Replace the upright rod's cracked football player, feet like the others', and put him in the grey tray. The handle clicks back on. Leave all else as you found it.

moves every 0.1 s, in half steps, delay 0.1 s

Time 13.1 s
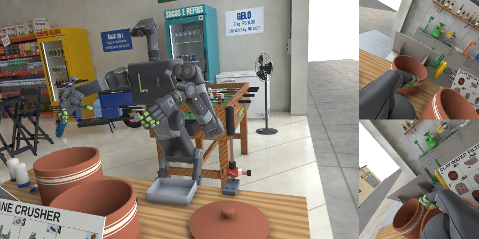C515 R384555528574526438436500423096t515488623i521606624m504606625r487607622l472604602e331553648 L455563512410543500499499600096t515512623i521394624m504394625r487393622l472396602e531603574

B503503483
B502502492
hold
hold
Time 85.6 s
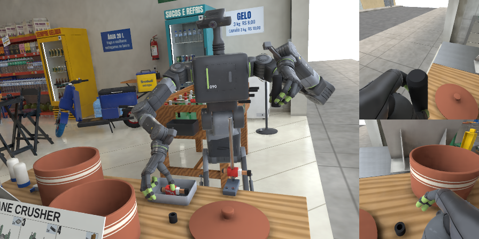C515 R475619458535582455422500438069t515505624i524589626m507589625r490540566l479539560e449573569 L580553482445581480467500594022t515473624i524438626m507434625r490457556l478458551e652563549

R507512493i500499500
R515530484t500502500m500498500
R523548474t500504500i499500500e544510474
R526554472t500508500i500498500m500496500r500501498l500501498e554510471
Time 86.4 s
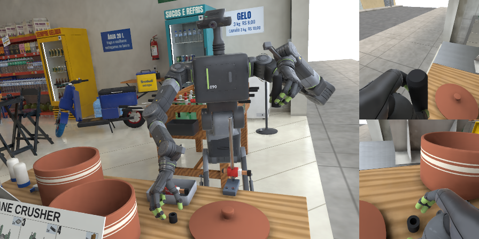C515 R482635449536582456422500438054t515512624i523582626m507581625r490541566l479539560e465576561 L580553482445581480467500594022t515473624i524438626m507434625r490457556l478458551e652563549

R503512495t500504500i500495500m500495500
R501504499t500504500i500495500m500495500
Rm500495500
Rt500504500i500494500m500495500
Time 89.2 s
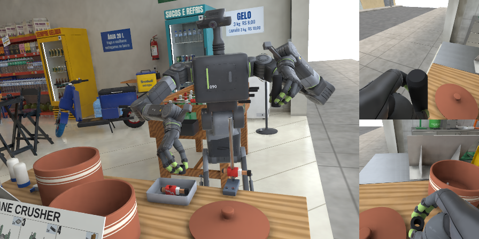C515 R494597460541582459431499428019t515527624i524558626m506562625r490542556l478542551e450566564 L580553482445581480467500594022t515473624i524438626m507434625r490457556l478458551e652563549

R556430557501478499500
R556428557501478499500
R556428557500478500500
R555426558500480500500
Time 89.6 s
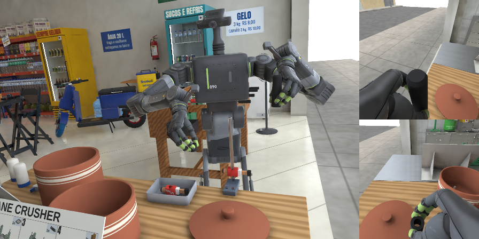C515 R507580473547582467444499417019t515527624i524558626m506562625r490542556l478542551e445561566 L580553482445581480467500594022t515473624i524438626m507434625r490457556l478458551e652563549

R556428557501480499500e495468491
R555426556501478499500
R555430556500478500500
R559440554500482500500
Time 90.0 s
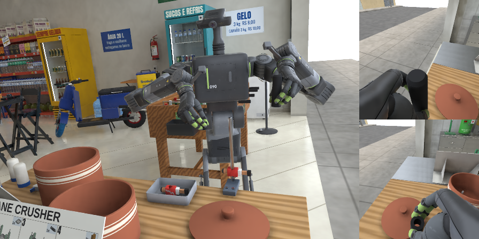C515 R518565485551582474456499410019t515527624i524558626m506562625r490542556l478542551e444554564 L580553482445581480467500594022t515473624i524438626m507434625r490457556l478458551e652563549

R565454552500486500500
R568470546
R569484541501496499500
R567494536e538494471
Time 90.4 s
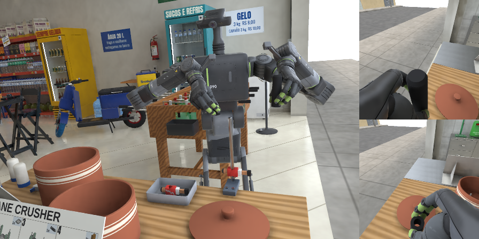C515 R532559495553582478462499407019t515527624i524558626m506562625r490542556l478542551e450552559 L580553482445581480467500594022t515473624i524438626m507434625r490457556l478458551e652563549

R561500532
R543510524
R522518513
R508514506500498500500
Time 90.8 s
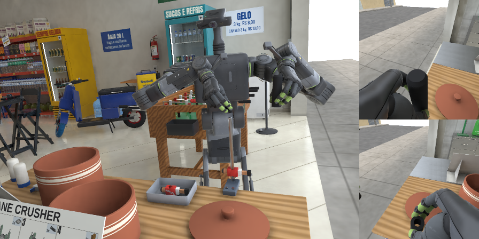C515 R542560500553582478462500407019t515527624i524558626m506562625r490542556l478542551e455552555 L581553482445581480467500594022t515473624i524438626m507434625r490457556l478458551e652563549

hold
R497500503 Lt503484496i499510497
hold
hold
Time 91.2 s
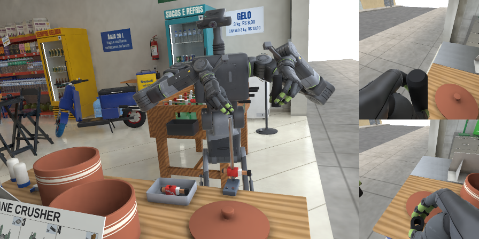C515 R542562500553582479463500407019t515527624i524558626m506562625r490542556l478542551e456554555 L580553482445581480467500594022t516473624i525438626m507434625r490457556l478458551e652563549

hold
R497496503
hold
hold
R497498503
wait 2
R500500500501500504500
R500502497503500506500
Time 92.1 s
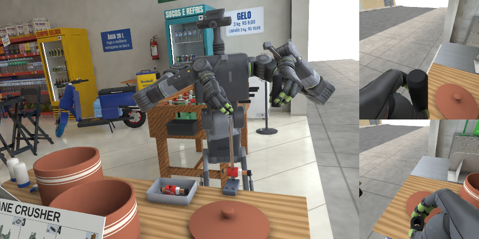C515 R542562500552583479463500407019t515527624i524558626m506562625r490542556l478542551e456553555 L580553482445581480467500594022t516473624i525438626m507434625r490457556l478458551e652563549

R500504494503500506500
R500506494501500507500
R500508497
R499510501
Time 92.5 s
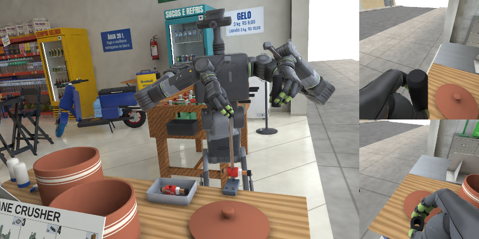C515 R542564498549585480463499407019t515527624i524558626m506562625r490542556l478542551e458553554 L580553482445581480467500594022t516473624i525438626m507434625r490457556l478458551e652563549

R498512504
R498510504
hold
R499502501
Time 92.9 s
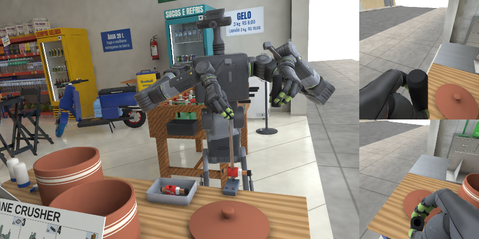C515 R542566498549585480463499407019t515527624i524558626m506562625r490542556l478542551e457554555 L580553482445581480467500594022t516473624i525438626m507434625r490457556l478458551e652563549

hold
hold
R500514503
R500532503
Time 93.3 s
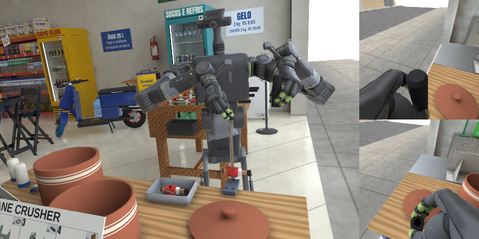C515 R542567498549585480463499407019t515527624i524558626m506562625r490542556l478542551e457555555 L580553482445581480467500594022t516473624i525438626m507434625r490457556l478458551e652563549

R497548503e494522511
R497556503e495524512 Lt504484496i497510497
R499562501e496530514
R499568501e496534517
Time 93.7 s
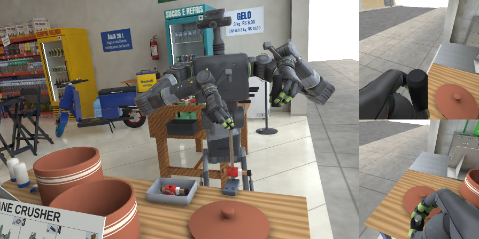C515 R542579498549585480463499407018t515527624i524558626m506562625r490542556l478542551e456560557 L580553482445581480467500594022t517473624i524438626m507434625r490457556l478458551e652563549

R498570504500502500500
R500570503
R499570501
R499570501t501516496m501494498r500501500
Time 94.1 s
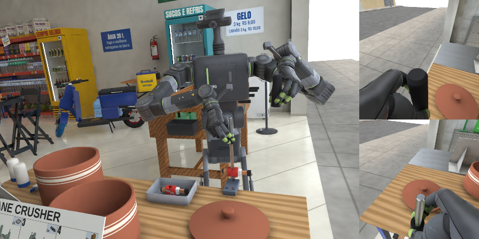C515 R542595498548585480463500407018t515527624i524558625m506562625r490542556l478542551e456568561 L580553482445581480467500594022t517473624i524438626m507434625r490457556l478458551e652563549

R497568503 Lt501484496
R498570504e501526516
R500564503
R499554501
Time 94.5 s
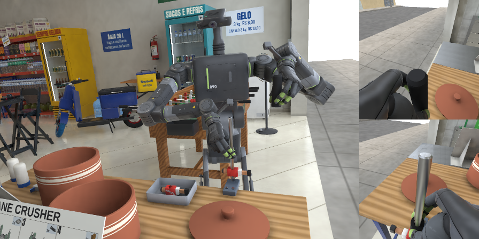C515 R542610498548585480463499407019t515527624i524558625m507562625r490543556l478542551e456574565 L580553482445581480467500594022t516473624i524438626m507434625r490457556l478458551e652563549

R499538501
R499526501
R500518503
R500516503
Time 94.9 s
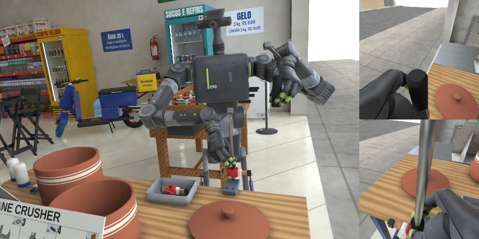C515 R542616498548585480463499407019t515527624i524558625m507562625r490543556l478542551e457578567 L580553482445581480467500594022t516473624i524438626m507434625r490457556l478458551e652563549

R499508501
hold
hold
Rt501508499i499496499m500497499
R499498501t499500500i500499500m500499500
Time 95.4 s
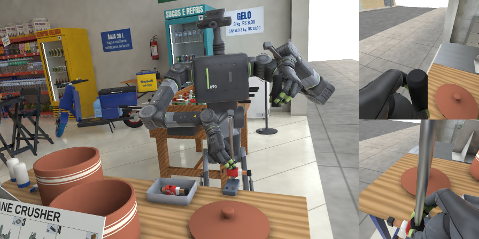C515 R542617498549585480463499407019t515527624i524558626m507562625r490543556l478542551e457578567 L580553482445581480467500594022t516473624i524438626m507434625r490457556l478458551e652563549

Rt500499500i500501500m500501500
Rt500499500i500502500m500502500 L496498504
R500498503t500499500i500502500m500503500 L481500512
R498494504t500498500i500503500m500503500 L462502520
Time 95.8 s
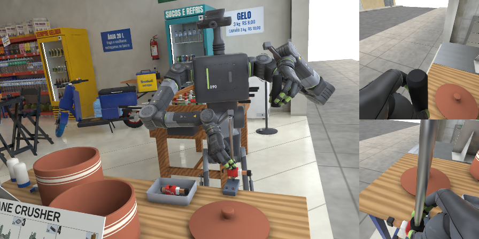C515 R542617498548585480463499407023t515524625i525561626m507564626r490543556l478542551e457578567 L579553482445581480467500594022t516473624i524438626m507434625r490457556l478458551e651563549

R488478508t500492500i500512500m500509500r500500503l500499503 L439506531
R474458510t500499500i499506500m499502500r500499504 L421508538
R457438517t500496500i499508500m499505500r500497505l501497504e456464507 L413510543
R442428525t500500499i499502500m499501500r500498505l501499505e441454515 L411508545
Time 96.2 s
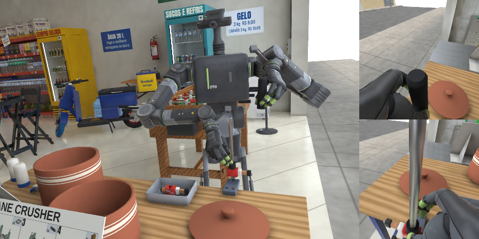C515 R537610500548585480462499407034t515521625i524569626m506569626r490541560l478540554e452575568 L564555489445581480467500594022t516473624i524438626m507434625r490457556l478458551e641565544

R427432533t500493500i500508500m500507500r500500504l500500503 L416508541
R417444539t500499500i500502500m500502500r500501503l500500503 L421508538
R411456542t500494500i500506499m500506499r500500502 L430508536e446502481
R410462543t500498500i500502500m500502500r500500502 L442506531e455500486
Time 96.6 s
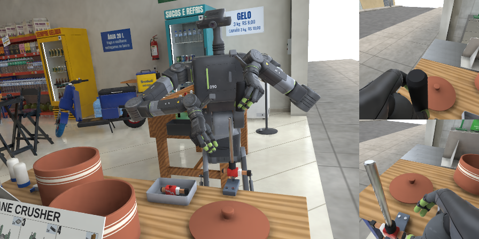C515 R520598508549585479462499407043t515516625i524575626m506575625r490541564l478539558e437566577 L548558497445581480467500594022t516473624i524438626m507434625r490457556l478458551e629566539

R413466540t500492500i500507500m500507500l501500501 L465512521
R419468538t500497500i500502500m500503500r500500501 L484518512
R439476531t500493500i500507500m500507500 L497514505
R458480522t500489500i500511500m500511500
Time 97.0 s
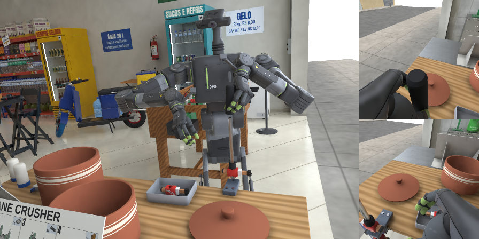C515 R503592515549585480462499407055t515510625i524580626m506581625r490541566l479539559e424557593 L542561500445581480467500594022t516473624i524438626m507434625r490457556l478458551e625568539

R479488513t500485500i500516500m500515500
Rt500485500i500513500m500515500
R503498500t500492500i500509500
Rt500498500
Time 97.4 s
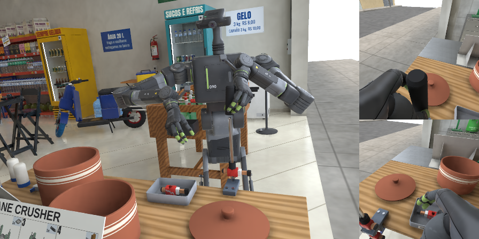C515 R500591517549585480463499407091t515493624i524598626m506598626r490541566l479539559e422555596 L542561500445581480467500594022t516473624i524438626m507434625r490457556l478458551e625568539

L501498501
hold
Rt500501500
R504498502 L503498503
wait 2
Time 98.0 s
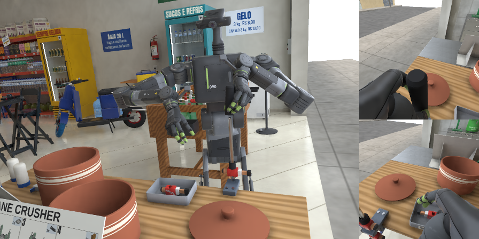C515 R500591516549585480463499407090t515495625i524600626m506599626r490541566l479539559e422555596 L542561500445581480467500594022t516473624i524438626m507434625r490457556l478458551e625568539

hold
L503498500500500497500
L503500500500500492500
L500502500501500489500
L500502500501500489500
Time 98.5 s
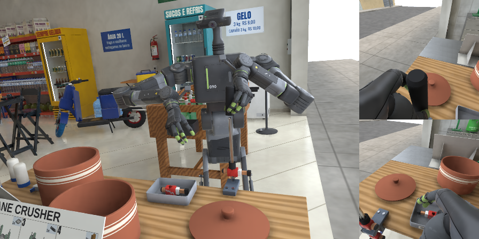C515 R501591516549585480463499407090t515495625i524600626m506599626r490541566l479539559e422555595 L542561499448583481467501594022t516473624i524438626m507434625r490457556l478458551e624567538

L503508500
L503512503
L503516503
L503514503
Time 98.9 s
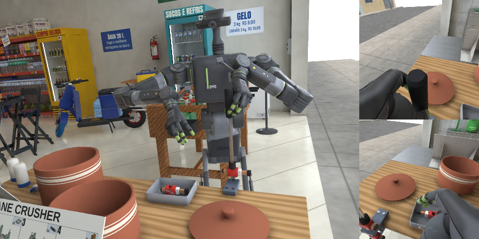C515 R501591516549585480463499407090t515495625i524600626m506599626r490541566l479539559e422555595 L542564499451585481467502594022t516473624i524438626m507434625r490457556l478458551e624567538

hold
hold
hold
L504498502
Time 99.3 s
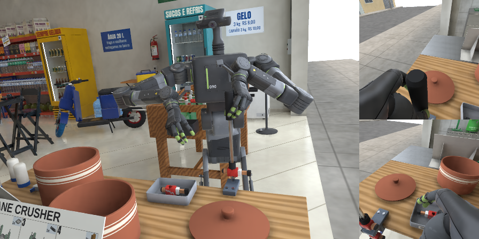C515 R501591516549585480463499407090t515495625i524600626m506599626r490541566l479539559e422555595 L542566499451585481467502594022t516473624i524438626m507434625r490457556l478458551e624568539

hold
L506500500
hold
Lt501484496i499510497
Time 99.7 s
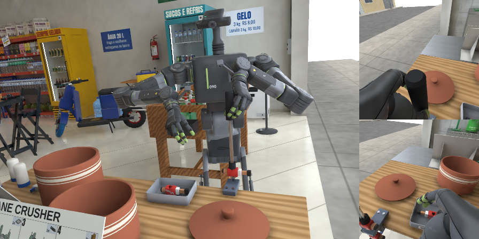C515 R501591516549585480463499407090t515495625i524600626m506599626r490541566l479539559e422555595 L542566499451585481467502594022t516473624i524438626m507434625r490457556l478458551e624568539

hold
hold
L504518502t501478493i497512496m499509497
L504538502t502477493
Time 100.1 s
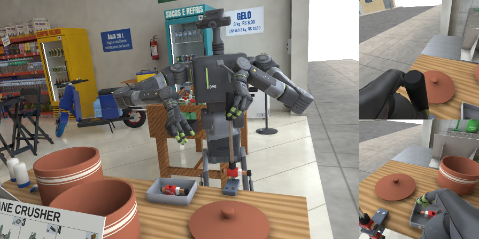C515 R501591517549585480463499407090t515495625i524600626m506599626r490541566l479539559e422555595 L542566499451585481467502594022t516474624i525438626m507434625r490457556l478458551e625569540

L504552502t502475492i497513495m499510496
L506550500i497514495e516522515
Re499492499 L504542502e515516514
L504530502
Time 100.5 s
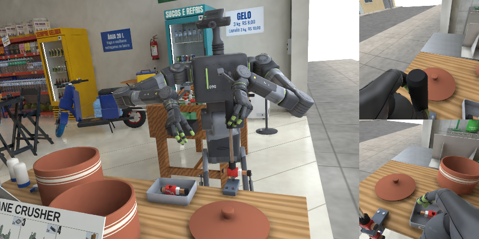C515 R501591516549585480463499407090t515495625i524600626m506599626r490541566l479539559e422555595 L542577499451585481467502594021t516473624i525438626m506435625r490457556l478458551e627574543

L504522502
L504520502
L505518503
L505518503
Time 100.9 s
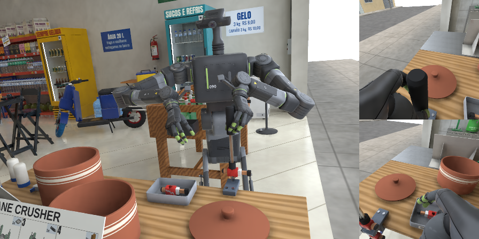C515 R501591517549585480463499407090t515495625i524600626m506599626r490541566l479539559e422554595 L542581499451585481467502594021t516473624i524439626m506435624r490457556l478458551e628576544

hold
hold
L506508500t499476492m500509497
L506500500
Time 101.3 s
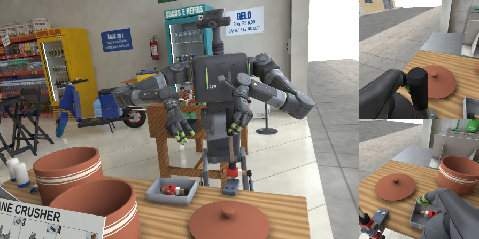C515 R501591517549585480463499407090t515495625i524600626m506599626r490541566l479539559e422554595 L542581499450584480467503594021t517473624i525438626m506435624r490457556l478458551e629576545

L506494500
L506488500
hold
hold
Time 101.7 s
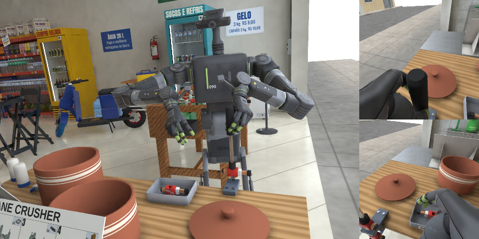C515 R500591516549585480463500407090t515495625i524600626m506599626r490541566l479539559e422554595 L542581499451585481467502594022t516473624i524438626m506434625r490457556l478458551e628576544

L507490502
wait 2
L507494502
L507496502t500482495i498511497m500507498
Lt500494499i499504499m500503499
Lt500501500i500499500m500499500
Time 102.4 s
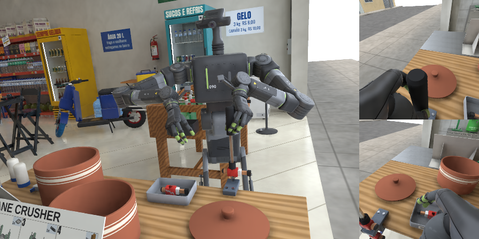C515 R501591517549585480463499407090t515495625i524600626m506599626r490541566l479539559e422554595 L542581499451585481467502594023t517474625i525438626m507434625r490457556l478458551e628576544

Lt500501500m500499500
Lt499501500i500498500m500498500
Lt499501500i500498500m500497500
L504492502
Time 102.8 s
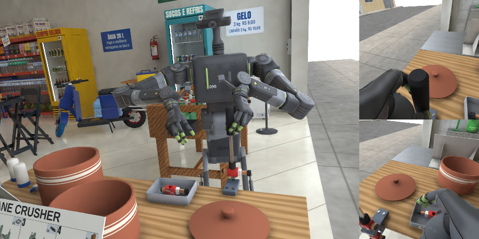C515 R501591516549585480463499407090t515495625i524600626m506599626r490541566l479539559e422554595 L543581499451585481467502594028t517477625i525435626m507432625r490457556l478458551e628576544

L511478506t498506499i499490499m500492500r500502502l500501502
L522460510t498501499i499495499m500498500r500503503l500501504
L535440515t498505499i499492499m500494500r500502506l500501503e521470487
L544426520t499502500i500497500l501502503e525462486
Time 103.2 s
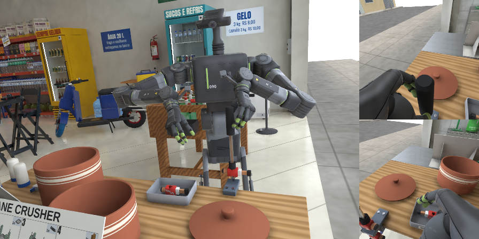C515 R501591516549585480463499407090t515495625i524600626m506599626r490541566l479539559e422554595 L547573501451585481467502594037t515480624i524428625m507427625r490460559l478460554e630572543

L550416520t500507500i500492500m500491500r500500504l501502503e523458487
L550412520t500503500i500497500m500496500l501501503e531442486
L550418520t500507500i500493500m500493500r500500502e546418486
L546424518t500503500i500497500m500497500r500500502l500500502e556406490
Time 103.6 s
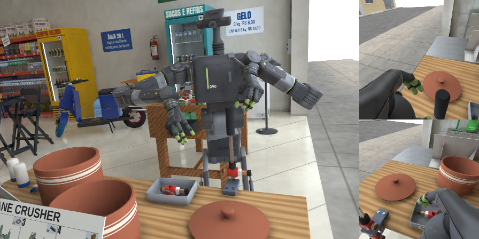C515 R501591516549585480463499407090t515495625i524600626m506599626r490541566l479539559e422554595 L557556505451585481467502594050t515486624i524422625m507419625r490460564l479461558e638560540

L536440516t500507500i500492500m500493500r500500502e550418499
L526456511t500511500i500489500m500489500e535440503
L514478506t500516500i500485500m500485500r500500501l500500501e518470502
Lt501515500i500483500m500483500
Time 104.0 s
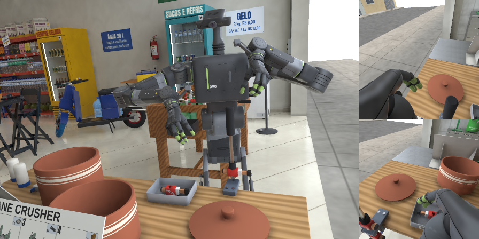C515 R501591517549585480463499407090t515495625i524600626m506599626r490541566l479539559e422555595 L562547507451585481467502594075t515498624i524409626m507407625r490460566l479461559e645547540

Lt501514499m500487500
Li499494499
Li500497499
hold
